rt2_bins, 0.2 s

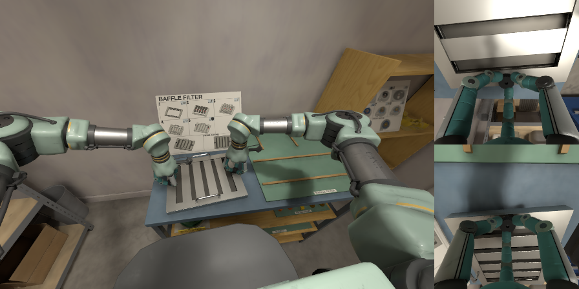R 489 -171 901, 0 0 -100, -84 54 0, 21, tips 0 -17 145, 17 10 146, -16 9 146. L 477 112 901, 0 0 -100, -89 -46 0, 20, tips 0 17 145, 15 -8 145, -20 -6 146. Base. Camera 109 -16 1431, 72 -13 -69, -18 -98 0

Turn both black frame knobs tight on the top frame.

0 128 128 131 128 128 128 221 128 120 132 143 132 135 119 138 135 128 128 131 128 128 128 223 129 140 134 139 117 136 108 125 138 128 128 128
